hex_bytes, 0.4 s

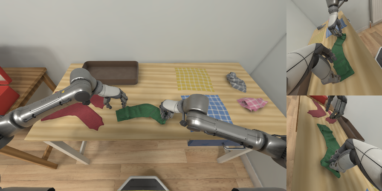R 120 603 348, -3 100 3, -77 -4 63, 0, tips 17 40 135, 25 54 136, 6 54 137, -11 51 132. L -144 540 376, -1 100 0, -96 -1 -29, 52, tips 13 -17 134, 25 -85 136, 7 -85 135, -12 -85 131. Base. Head 0 50. Camera 1467, 0 77 64, 100 0 0

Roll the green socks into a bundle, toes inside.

80289D7ADB1A7F97D0FFF800800800800800800800800800800800800800800800800800800805800800800800800800800800800800800800800800800800800
